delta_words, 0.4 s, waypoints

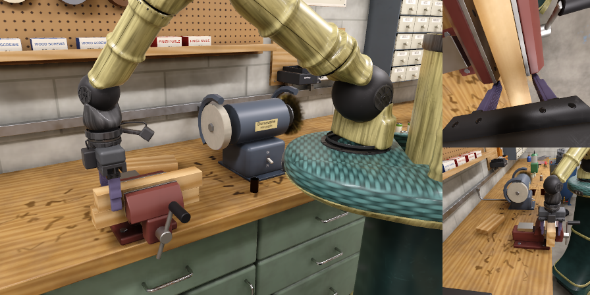R -230 342 668, 0 100 0, 52 0 -85, 64. Camera 1366, 0 33 95, 100 0 0

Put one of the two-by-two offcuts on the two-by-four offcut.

R right 0 tipaway 0 close 40
